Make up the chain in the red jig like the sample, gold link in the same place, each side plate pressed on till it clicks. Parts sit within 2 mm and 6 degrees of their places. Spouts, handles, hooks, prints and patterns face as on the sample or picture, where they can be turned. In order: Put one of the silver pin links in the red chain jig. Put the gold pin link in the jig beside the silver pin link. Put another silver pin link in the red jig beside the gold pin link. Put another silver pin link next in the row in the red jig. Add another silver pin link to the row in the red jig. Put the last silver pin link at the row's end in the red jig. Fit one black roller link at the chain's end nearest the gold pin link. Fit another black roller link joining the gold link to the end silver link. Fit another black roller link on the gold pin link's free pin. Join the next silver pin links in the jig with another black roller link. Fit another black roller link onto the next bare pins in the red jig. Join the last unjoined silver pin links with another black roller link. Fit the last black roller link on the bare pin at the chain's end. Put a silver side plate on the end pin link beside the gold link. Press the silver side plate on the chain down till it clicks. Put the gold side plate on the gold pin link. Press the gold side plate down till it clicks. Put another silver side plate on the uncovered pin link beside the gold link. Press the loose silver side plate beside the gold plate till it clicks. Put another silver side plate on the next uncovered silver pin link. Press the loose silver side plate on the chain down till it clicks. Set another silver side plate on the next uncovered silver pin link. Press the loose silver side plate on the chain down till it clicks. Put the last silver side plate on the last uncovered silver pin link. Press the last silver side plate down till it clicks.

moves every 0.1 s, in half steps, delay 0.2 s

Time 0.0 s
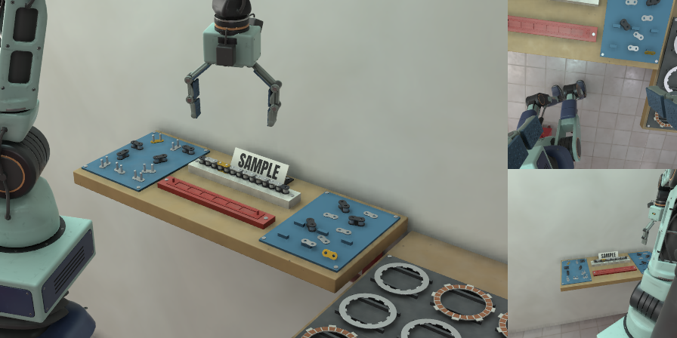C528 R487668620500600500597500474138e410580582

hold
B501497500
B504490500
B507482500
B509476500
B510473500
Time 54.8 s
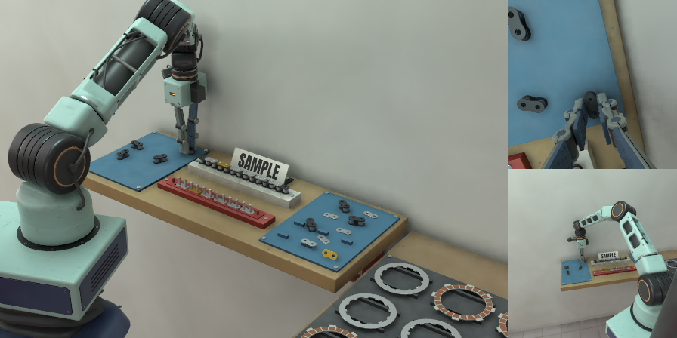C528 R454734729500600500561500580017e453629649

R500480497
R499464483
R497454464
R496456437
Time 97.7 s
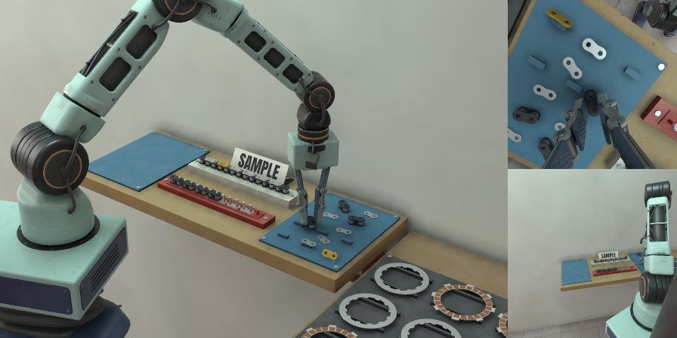C528 R527731640500600500402500481017e462606618

R416472542498464501500
R397488551498452501500
R390496554501444502500
R390500554501444502500
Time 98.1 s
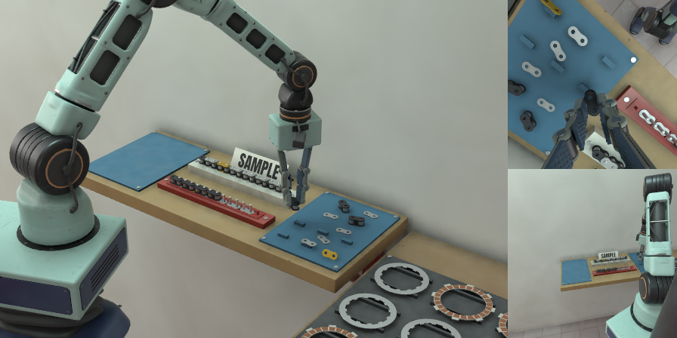C528 R512722647500600500408500460017e449597617

R391500553500448503500e459478494
R408502545498460501500
R432506533500472500500
R459510520501484502500
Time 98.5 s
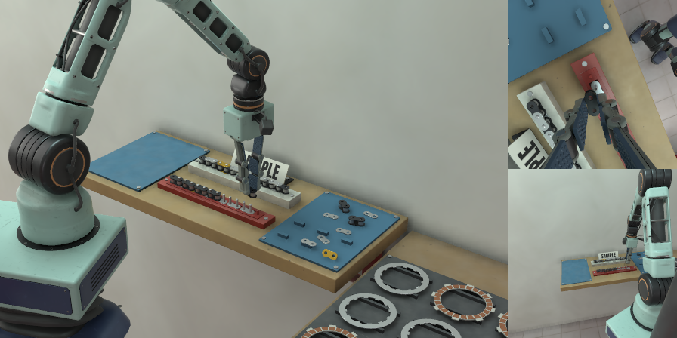C528 R489721658500600500431500427017e439592616

R482514509500492503500
hold
hold
hold
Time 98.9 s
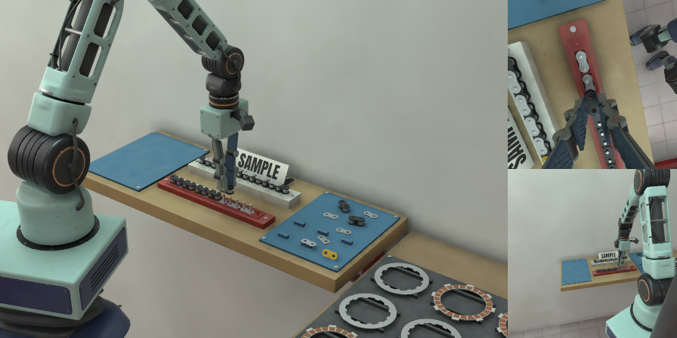C528 R481723661500600499440499420017e438592617

R500500500
R500502500
R500504500
R500508500
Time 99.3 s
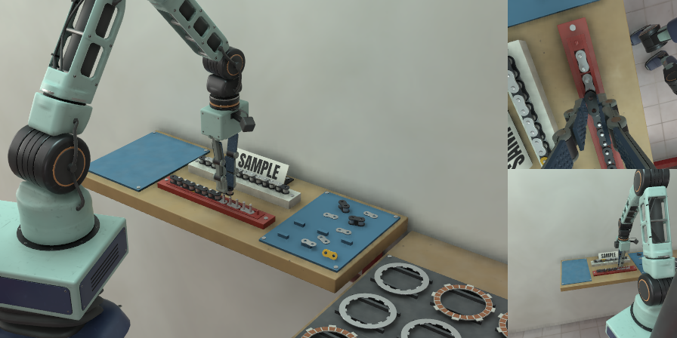C528 R481724662499600499440499420017e438592618

R500508500
R500508500
R500508500
R500510500
